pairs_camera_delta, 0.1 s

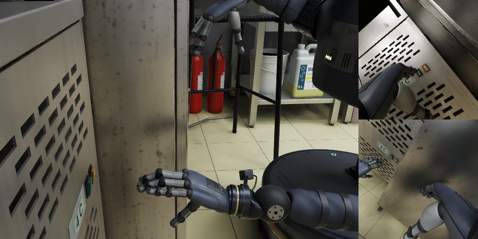R 98 -172 839, 0 92 39, -98 8 -19, 96, tips 15 -12 123, 21 106 124, 4 106 125, -13 107 122, -28 104 102. L -39 169 690, -86 47 21, 51 79 33, 96, tips 15 12 123, 21 -106 124, 4 -106 125, -13 -107 121, -28 -104 102. Camera 876, 0 -92 -39

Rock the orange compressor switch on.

done
